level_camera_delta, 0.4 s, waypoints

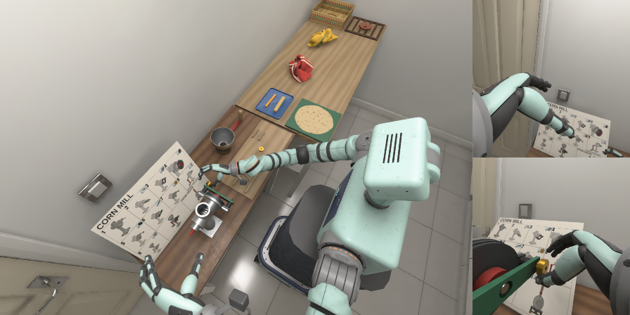R -127 807 365, -68 56 -47, -73 -50 46, 45, tips 9 7 104, 18 64 105, 4 65 105. L -122 468 43, -20 50 84, 97 22 10, 81, tips 13 10 103, 18 -89 104, 3 -89 105. Base. Camera 982, 0 86 51, 100 0 0

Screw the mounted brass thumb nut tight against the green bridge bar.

R535492478499500500489t505511500i500500500m500500500 L502499500 B500500500
